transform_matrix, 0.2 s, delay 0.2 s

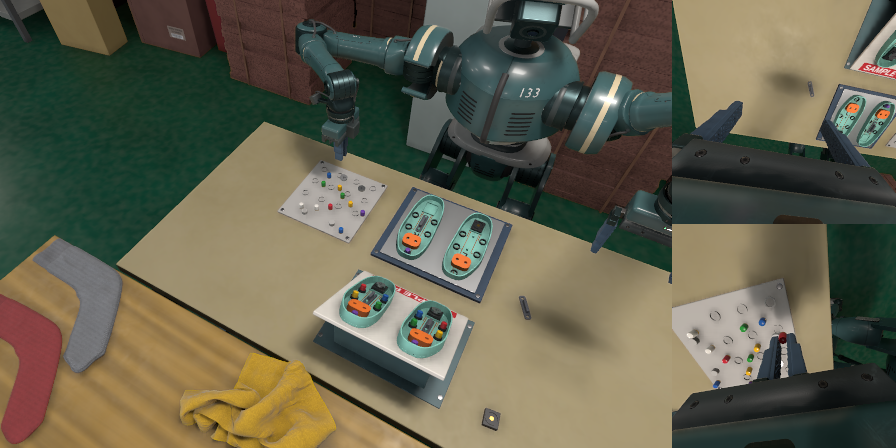R 308 -318 75, 0 0 -100, -100 -2 0, 10. L 471 342 271, -1 -1 -100, 0 -100 1, 110. Base. Camera 1094 148 897, -54 -33 -77, -52 86 -1
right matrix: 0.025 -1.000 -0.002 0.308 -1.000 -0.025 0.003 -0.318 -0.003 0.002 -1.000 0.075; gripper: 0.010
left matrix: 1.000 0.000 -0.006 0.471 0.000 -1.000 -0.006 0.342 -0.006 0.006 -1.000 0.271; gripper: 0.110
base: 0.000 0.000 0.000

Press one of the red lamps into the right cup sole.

right matrix: 0.026 -1.000 -0.010 0.329 -1.000 -0.026 0.000 -0.201 -0.001 0.010 -1.000 0.086; gripper: 0.000
